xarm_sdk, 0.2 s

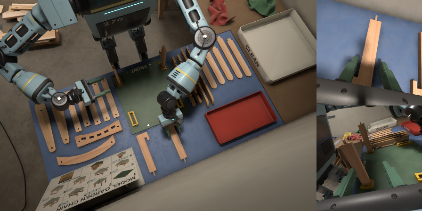R 345 -197 167, -14 96 -24, 99 12 -8, 60. L 662 43 48, 58 0 -81, 0 -100 0, 49. Base. Camera 782 -126 1112, -25 13 -96, 38 93 3
right.set_servo_cartesian([344.8, -196.8, 167.0, -162.6, -75.2, 80.2])
right.set_gripper_position(461)
left.set_servo_cartesian([661.7, 43.1, 48.4, -179.8, -35.5, -0.2])
left.set_gripper_position(379)
base.move(0.0, 0.0, 0.0)

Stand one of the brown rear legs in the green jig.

right.set_servo_cartesian([344.7, -196.7, 167.0, -162.5, -75.2, 80.1])
left.set_servo_cartesian([661.7, 43.1, 32.5, -179.8, -35.0, -0.2])
